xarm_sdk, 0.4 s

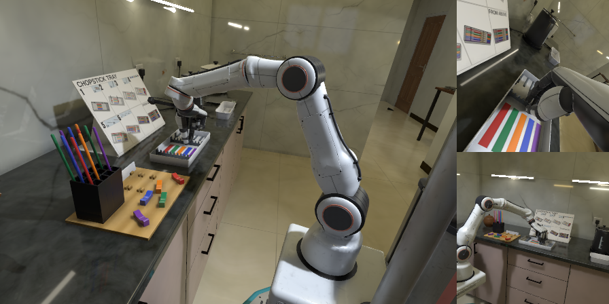R 684 -258 879, 2 -10 -99, 23 -97 10, 0, tips 21 56 177, 34 78 178, 9 77 177, -14 61 79, -31 60 72. Base. Camera 162 647 1309, 31 -85 -42, -92 -37 9
arm.set_servo_cartesian([683.6, -257.6, 878.6, 174.2, 0.2, 13.4])
arm.set_gripper_position(0)
arm.move_thumb(20.7, 56.0, 176.8)
arm.move_index(33.7, 77.7, 177.8)
arm.move_middle(9.1, 76.6, 177.4)
arm.move_ring(-14.0, 61.2, 79.3)
arm.move_little(-31.3, 59.7, 72.4)
base.move(0.0, 0.0, 0.0)

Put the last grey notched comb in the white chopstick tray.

arm.set_servo_cartesian([683.8, -256.8, 879.5, 174.3, 0.4, 13.4])
arm.set_gripper_position(25)
arm.move_thumb(20.7, 53.4, 176.9)
arm.move_index(34.1, 80.7, 178.2)
arm.move_middle(9.3, 79.6, 178.1)
arm.move_ring(-14.2, 61.5, 79.0)
arm.move_little(-30.7, 59.7, 72.4)
base.move(0.1, 0.0, 0.0)
